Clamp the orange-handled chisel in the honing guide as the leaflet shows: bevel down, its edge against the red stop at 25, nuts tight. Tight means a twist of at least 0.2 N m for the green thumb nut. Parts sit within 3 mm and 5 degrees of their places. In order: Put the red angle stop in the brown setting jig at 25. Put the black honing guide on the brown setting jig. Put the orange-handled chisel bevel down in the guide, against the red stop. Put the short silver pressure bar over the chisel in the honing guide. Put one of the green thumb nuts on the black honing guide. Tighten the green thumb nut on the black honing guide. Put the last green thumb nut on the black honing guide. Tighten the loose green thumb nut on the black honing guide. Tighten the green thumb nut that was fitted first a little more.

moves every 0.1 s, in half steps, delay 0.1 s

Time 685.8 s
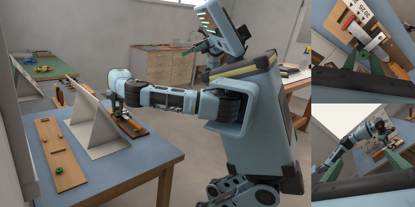C523 R545534520419536453465534587110e607572593 L454623507501600501596500474034e486566437

L500500500500390500500
L500500500500390500500
L500500500498388500500
L500500500498388500500e500494502
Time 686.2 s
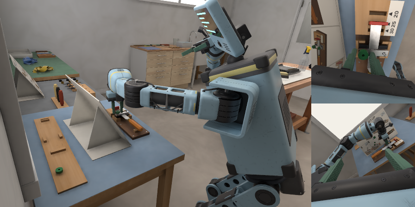C523 R545534520419536453465534587110e607572593 L454623507500600501584499554034e486566436

L500500500500390500500
L500500500500390500500
L500500500500390500500
L500500500498390500500
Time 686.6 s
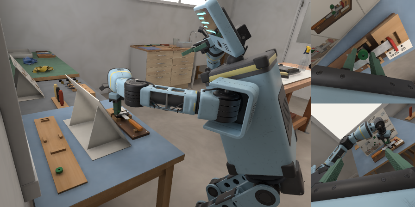C523 R545534520419536453465534587110e607572593 L454623507500600501516499599034e486565436

L500500500498388500500
L502500500500390500500
L500500500500390500500
L500500500500390500500
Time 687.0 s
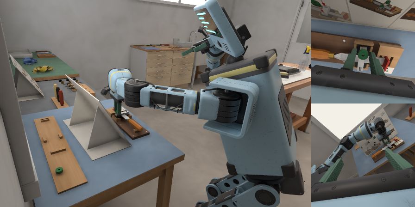C523 R545534520419536453465534587110e607572593 L454623507500600501438500578034e486566436

L500500500500390500500
L500500500500388500500
L500500500498396498500e502494504
L500500500500436498500
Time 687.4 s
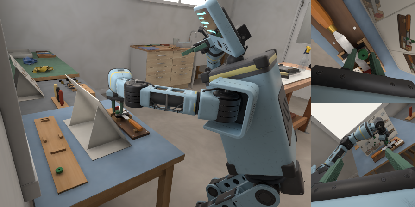C523 R545534520419536453465534587110e607572593 L454623507500600500400500497034e486566437

L500500500500478500500
hold
L500500500
L500500500500502500466
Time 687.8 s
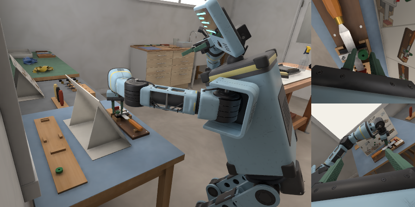C523 R545534520419536453465534587110e607572593 L454623507500600500401500487034e486565437

hold
L500500500500500500500
hold
L500500500500508500500
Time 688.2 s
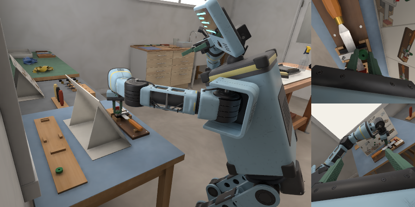C523 R545534520419536453465534587110e607572593 L454623507500600500401500488023e486565437

L500500500500546500500
L500500500500588500500
L500500500502606500500
L500500500502610500500
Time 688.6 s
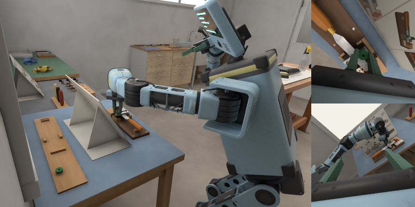C523 R545534520419536453465534587110e607572593 L454623507500600500409500541023e486565437

L500500500500612500500
L500500500500610500500
L500500500502610500500
L500500500502610500500
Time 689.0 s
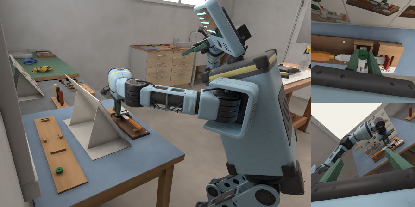C523 R545534520419536453465534587110e607572593 L454623507500600500470500595023e486566437

L500500500502610500500
L500500500502612500500
L500500500500612500500
L500500500500610500500
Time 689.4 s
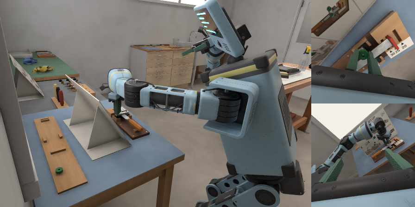C523 R545534520419536453465534587110e607572593 L454623507500600500542500591023e486566436

L500500500502610500500
L500500500502610498500
L500500500500610498500
L500500500500610500500
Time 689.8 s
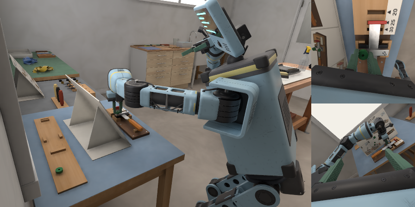C523 R545534520419536453465534587110e607572593 L454623507500600500598500521023e486566437

L500500500500612500500
L500500500502610500500
L500500500502610498500e500494500
L500500500500612498500
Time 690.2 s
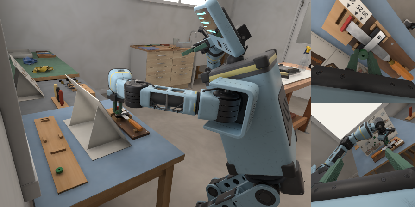C523 R545534520419536453465534587110e607572593 L454623507500600501581500441023e486566436

L500500500500610500500
L500500500500610500500
L500500500500612500500
L500500500500610500500
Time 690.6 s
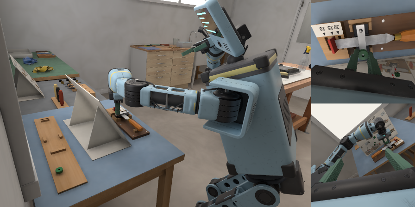C523 R545534520419536453465534587110e608572593 L454623507500600500521500402023e486566437

L500500500500610500500
L500500500500610500500
L500500500500610500500
L500500500500604500500
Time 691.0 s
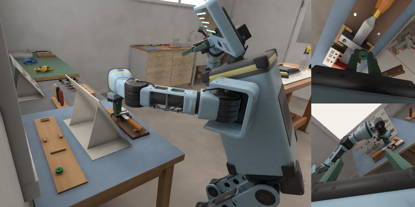C523 R545534520419536453465534587110e607572593 L454624507500600501433501426023e486566437

L500500500500566500500
hold
hold
L500500500500500500500
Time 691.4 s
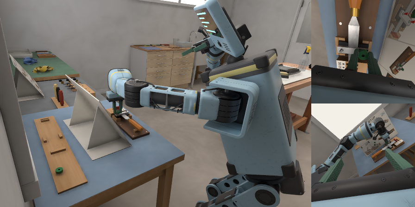C523 R545534520419536453465534587110e607572593 L454624507500600501415500448023e486566437

L500500500500500500515
hold
hold
hold
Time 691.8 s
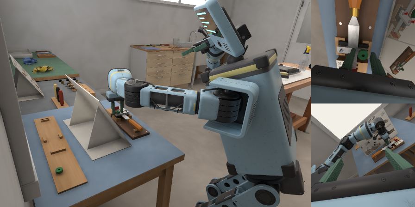C523 R545534520419536453465534587110e607572593 L454624507500600501415500448038e486566437

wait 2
L500476500
L506454498500498500503
L528454487500486500500
L553474477500474500500
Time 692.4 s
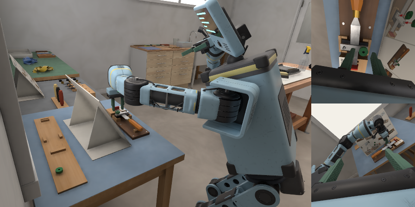C523 R545534520419536453465534587110e607572593 L457617506500600500417500444041e485563434

L569488470500468500500
L577496468500464498505e489490450
L579500468500462498500
L579502468498462500503
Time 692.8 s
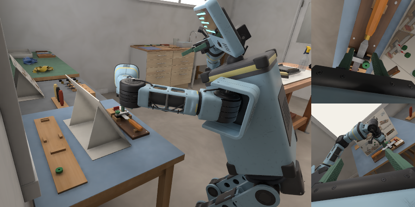C523 R545534520419536453465534587110e607573593 L472615499500600501434500425046e483561422

L577500464498462500500
L573502460500462498500
L565504452500462498500
L559508445500462498504
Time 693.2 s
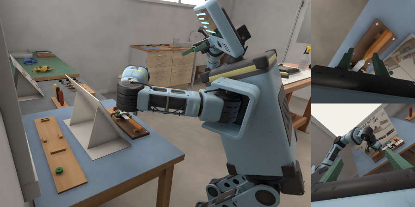C523 R545534520419536453464534587110e607572593 L486615492499600501455500411049e482561416

L548510435500462498500
L540510425500462498500
L530512413498462498500
L520514404498462500500e518502410
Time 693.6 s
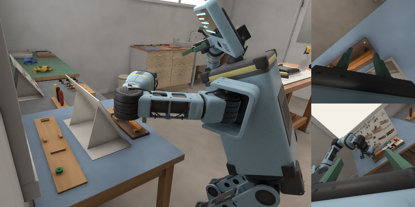C523 R545534520419536453464534587110e607572593 L496617477500600501482501402053e483562403

L508518398500464500500e528504395
L500518396500468498500e535504391
L491520394498470498500e545508389
L485516394500472500500e557506391
